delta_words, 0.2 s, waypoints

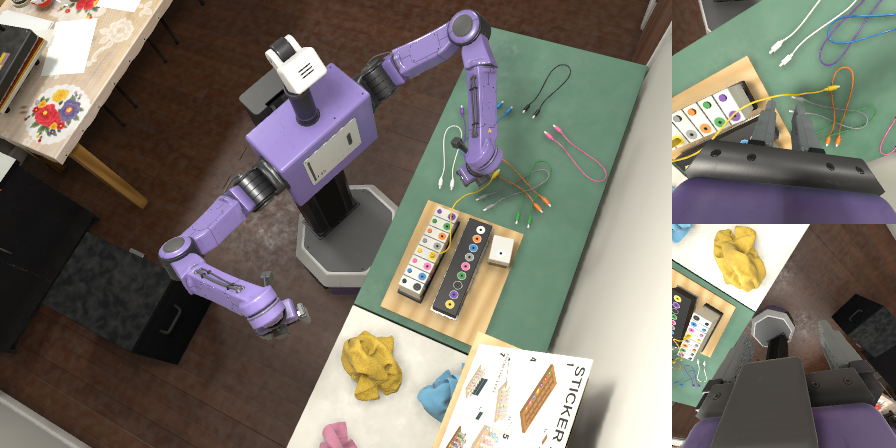R -337 1281 250, 0 100 0, -93 0 -36, 94. L 154 1485 705, -9 98 17, 88 0 47, 25. Base. Camera 2490, -15 92 36, 99 17 0

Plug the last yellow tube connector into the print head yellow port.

R right 0 L right 19 down 13 away 15 tipnear 4 ccw 19 tipright 3 B500500500
